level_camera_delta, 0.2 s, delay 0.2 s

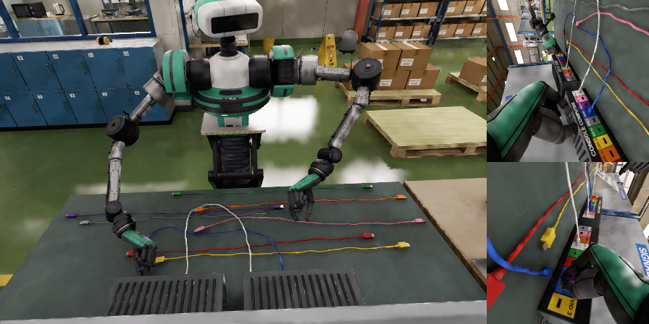R -334 751 457, 3 59 -80, 100 -1 2, 0, tips 14 40 125, 17 52 126, 6 44 72, -10 41 64, -21 39 58. L 163 642 578, 0 64 -77, 100 0 1, 9, tips 15 -30 124, 15 -64 125, 7 -43 74, -10 -40 66, -22 -39 60. Base. Camera 795, -2 59 81, 100 3 0

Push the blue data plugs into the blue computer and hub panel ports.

R500499495t501505498i501495499m500500496r500500497l500501498 L500500500t500500500i500500500m500500499r500500499l500500500 B500500500
